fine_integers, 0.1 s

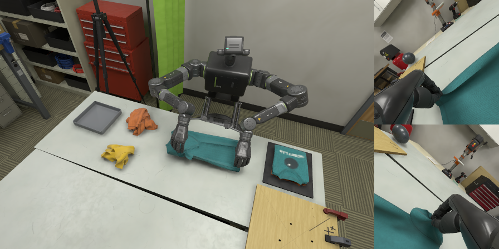R 711 -149 97, 21 0 -98, 98 0 21, 0, tips 14 41 125, 20 52 126, 4 52 125, -13 47 122, -28 49 110. L 688 148 50, 21 0 -98, -98 0 -21, 0, tips 12 -47 123, 21 -49 125, 4 -51 127, -13 -47 122, -28 -49 110. Base. Camera 1369 29 1026, -67 -15 -73, -25 97 2
71071,-14918,9741,21127,21033,2216,0,1390,4114,12462,2036,5230,12612,383,5194,12543,-1281,4716,12197,-2804,4876,10966,68841,14812,4992,-21105,21101,-2220,0,1217,-4683,12268,2094,-4860,12509,436,-5122,12667,-1254,-4672,12181,-2800,-4911,10963,0,0,0

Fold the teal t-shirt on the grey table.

69098,-14964,9878,20915,20815,2671,0,1906,7356,10823,1956,3335,11711,473,4271,12068,-1277,4741,12190,-2796,4872,10966,68013,14874,5205,-20611,20612,-3041,0,1815,-7284,10869,1915,-3173,11704,483,-4082,12109,-1253,-4747,12178,-2793,-4945,10962,-3,-1,0
